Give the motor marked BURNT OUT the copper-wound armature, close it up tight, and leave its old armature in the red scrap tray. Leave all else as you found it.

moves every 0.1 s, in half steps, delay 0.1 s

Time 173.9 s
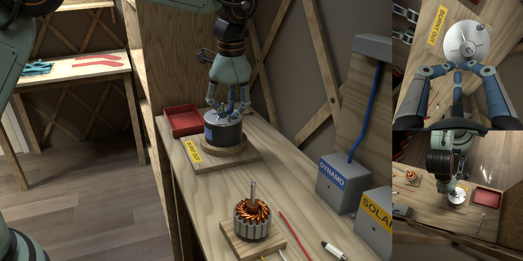C529 R515577410497599510599501514015t500485646i513508647m487508646e439498368

R500500500495614512500
R500500500495616512500
R500500500497618512500
R500500500497616514500
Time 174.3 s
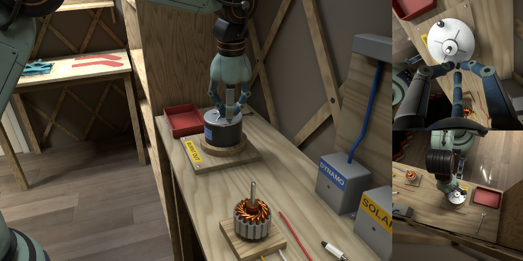C529 R515577410497599510567509426015t500485646i513508647m487508646e439498368

R500500500497614514500
R500506500495614512500
R500510500495608512500
R500510500497568508500
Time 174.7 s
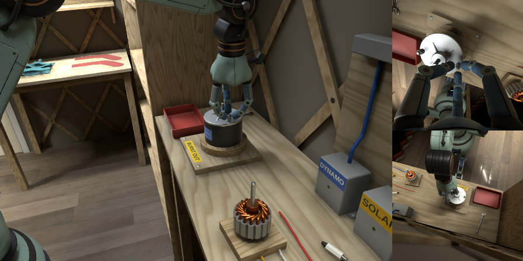C529 R515577410497599510486509401015t500485646i513508647m487508646e439498369

R500510500
hold
hold
R500502500
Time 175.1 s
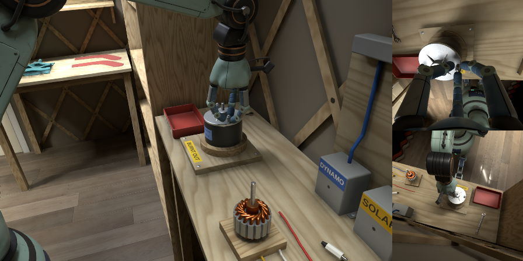C529 R515579410497599510467508406015t500485646i513508647m487508646e439498369

hold
R500500500t500504500i495497500m504497500
R500500500
R500502500t500504500i495497500
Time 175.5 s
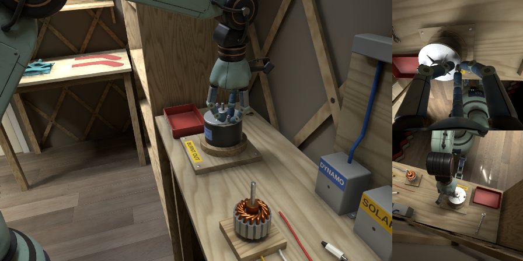C529 R515579410497599510467508406011t500487646i512507647m488507647e439498369

Rt500504500i499500499m504498500
Rt500502499i496498497m503498498
Rt500506496i490494494m508495495
R500500500500492498500t500507496i489493494m510495494
R500500500502452494500m509495495
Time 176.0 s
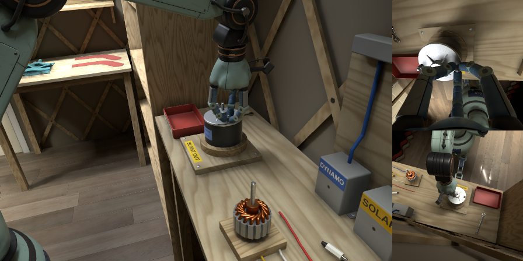C529 R515580410497599510468508406006t500489646i510506646m490505646e439498369

R500498500503410490500i491494495
R500498500503388488500i490494494m510495494
R500498500505386488500t500508496i489493494m511495494
R500498500505384488500t500509495i487492493m512494493
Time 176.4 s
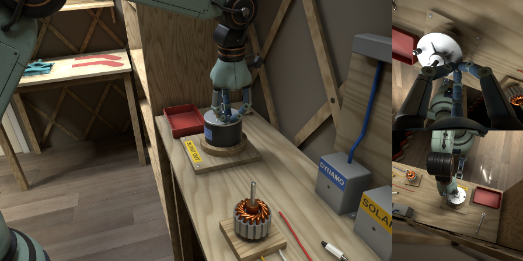C529 R515580410497599510523510403005t500489646i509505646m490505646e439498369

R500498500505384486500t500510495i487492492m513494493
R500498500503384486500
R500498500503386488500
R500498500503384488500
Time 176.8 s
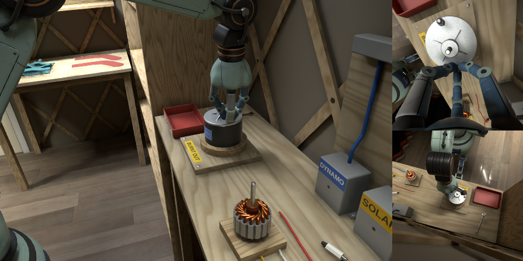C529 R515579410497599510594506465005t500489646i509505647m491505646e439498369

R500498500505384486500
R500498500505384486500
R500498500503384488500
R500498500503384488500
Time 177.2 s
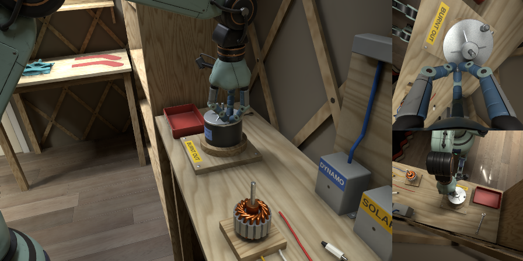C529 R515579410498599510592498540005t500489646i509505647m491505646e439498368

R500498500503384488500
R500498500505386486500
R500498500505386486500
R500498500503386488500
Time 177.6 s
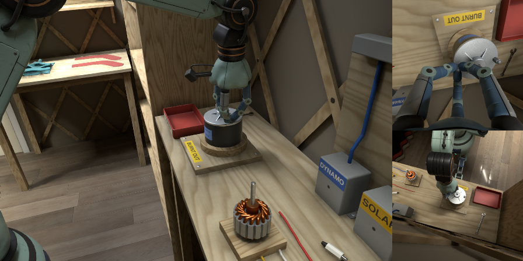C529 R515579410497599510518490598005t500489646i509505647m491505646e439498368

R500498500503384488500
R500498500503384486500
R500498500505384486500
R500498500503384488500
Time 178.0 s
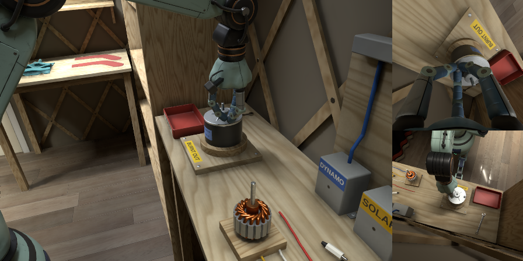C529 R515579410497599510436491576005t500490646i509505647m491505646e439498368

R500498500503386488500
R500498500505384486500
R500498500505394488500
R500498500503432492500
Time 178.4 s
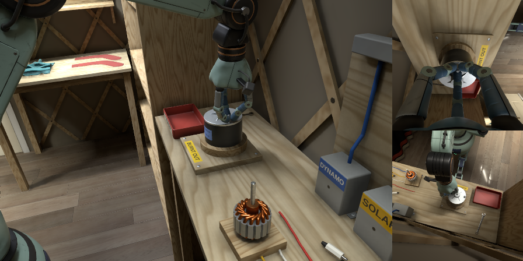C529 R515579409497599510400497501005t500490646i509505647m490505647e439498368

Ri487491492m514493491
R500498500500496500500t500507496i490492493m512494493
Rt500506497i492493495m510496494
hold
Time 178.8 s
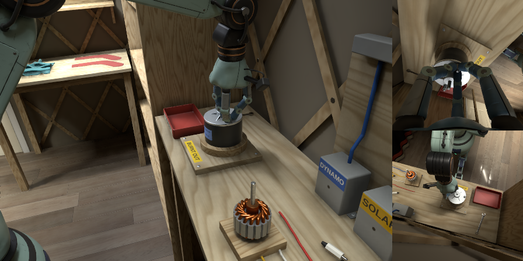C529 R515579409497599510402499481005t500490646i509505647m490505646e439498369

Rt500505498i493495496m507497496
R500494500t500502499i497498499m503499499
R500490500500508500500t500499500i501501500m499500500
R500486500500548504500t500497500i502502500m497501500
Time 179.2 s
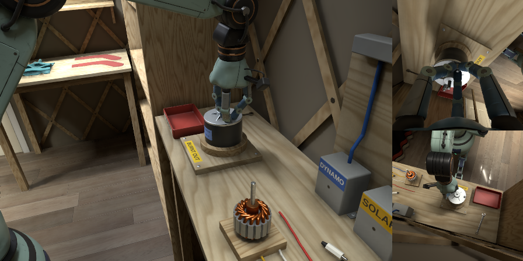C529 R515579410497599510402499482007t500489646i510505647m490506647e439498368

R500488500497592510500t500497500i502502499
R500494500497610514500t500498500
R500500502497614514500t500499500i503501500m498501500
R500500500495616514500t500499500m499501500
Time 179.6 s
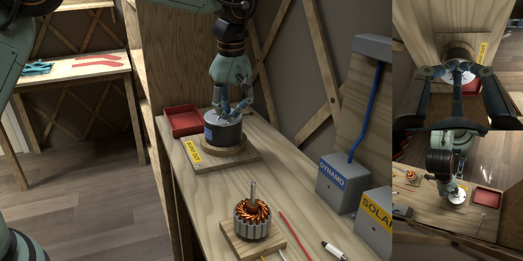C529 R516577410497599511412493546012t500486646i512507647m488507647e439498368

R500500500495616514500
R500500500497614512500
R500500500497616512500t500499500
R500500500497614514500
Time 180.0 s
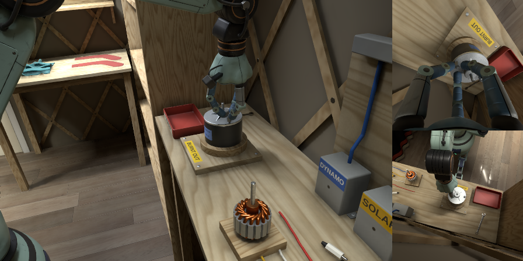C529 R516577410497599510479489597015t500485646i514508647m487507647e439497368

R500500500495616514500
R500500500495614514500
R500500500497614512500
R500500500497614512500
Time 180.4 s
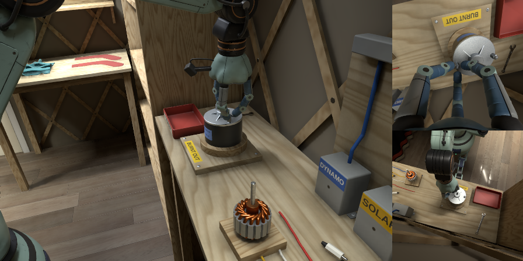C529 R515577410497599510561494579015t500484646i514508647m487507647e439498368

R500500500497616512500
R500500500497616514500
R500500500497614514500
R500500500495616512500
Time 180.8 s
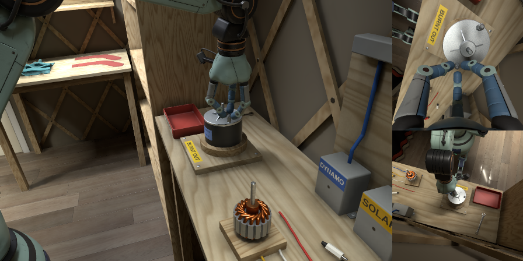C529 R515577410497599510600503504015t500484646i514508647m487507647e439498368

R500500500495618512500
R500500500497616512500
R500500500497614512500
R500500500497616514500
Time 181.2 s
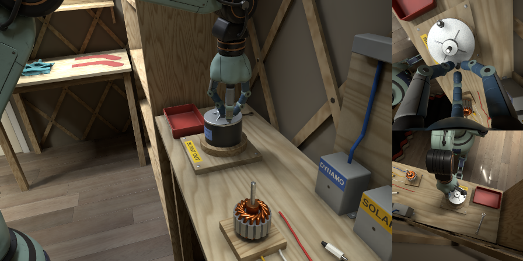C529 R516577410497599510567509427015t500484646i514508647m487507647e439498368

R500500500497616514500
R500506500497618512500
R500510500497610512500
R500510500497568508500
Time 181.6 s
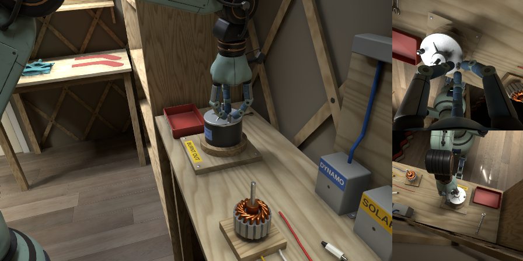C529 R515577410497599510487510401015t500484646i514508647m487507647e439498368

R500510500
R500508500
R500504500500500500500
R500500500
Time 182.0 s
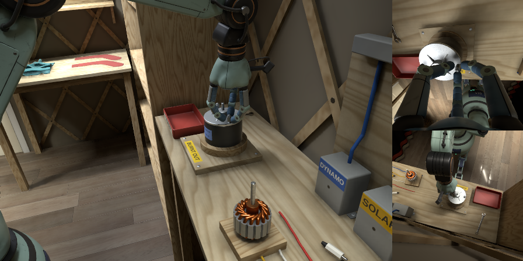C529 R516579410497599510467509406015t500484646i514508647m487507647e439498369

hold
Rt500504500i495497499m504498500
hold
Rt500504500i495497500m505498500
Rt500504500i496498500m505497500
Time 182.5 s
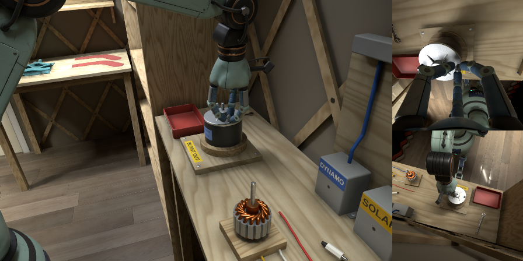C529 R515579410497599510467509406009t500487646i511506646m489506647e439498369

Rt500501500i499500499m502499499
Rt500504498i494497496m507496496
Rt500508495i489494492m512493492
Rt500510494i486492491m514492490
R500500500500492498500m514492491
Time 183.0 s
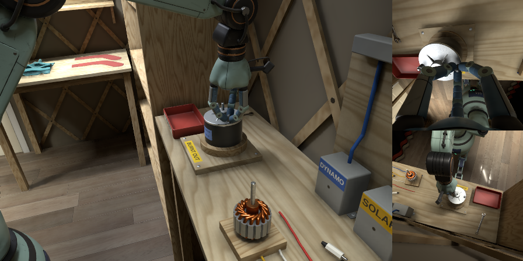C529 R515579410497599510467509406005t500489646i509505646m491505646e439498369

R500498500500452494500i487493493
R500498502499408490500
R500498502499390488500
R500498500499386490500
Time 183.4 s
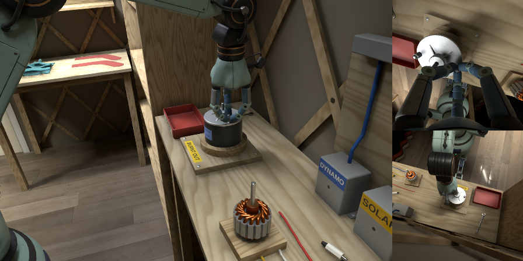C529 R515579410498600508524508403005t500490646i509505646m491505646e439498369

R500498500499386490500
R500498500499384490500
R500498500499384492500
R500498500501384492500
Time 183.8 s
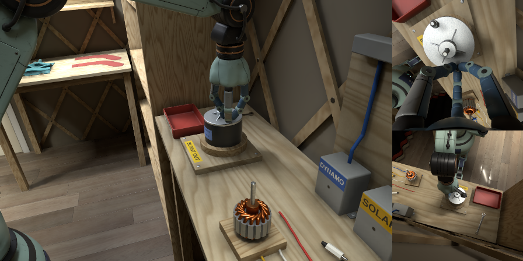C529 R515579410499600505584504446005t500489646i509505646m491505646e439498369

R500498500502384494500
R500498500502384494500
R500500500503384492500
R500498500503384492500
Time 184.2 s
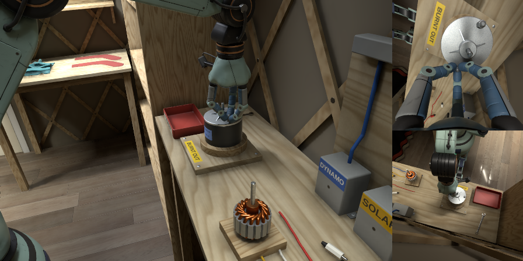C529 R515579410499600505592499540005t500489646i509505646m491505646e439498370

R500498500500384494500i487492491m514494492
R500500500500384494500
R500498500503384492500
R500498500503384492500
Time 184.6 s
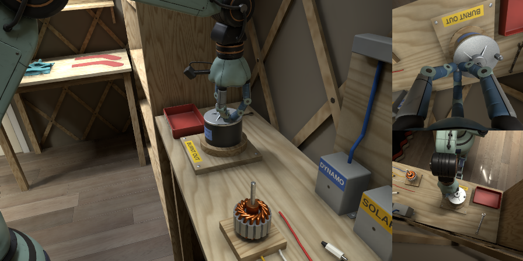C529 R515579410499600505528495596005t500490645i509505646m491505646e439498370

R500498500502384494500
R500498500500384494500
R500498500503384492500
R500498500503386492500
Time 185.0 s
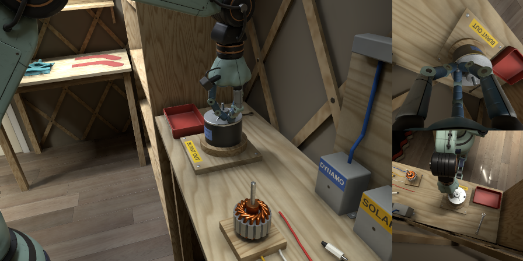C529 R515579410499600505445495583005t500490645i509505646m491505646e439498370

R500498500500384494500
R500498502500384494500
R500496500502384494500
R500494500502392494500
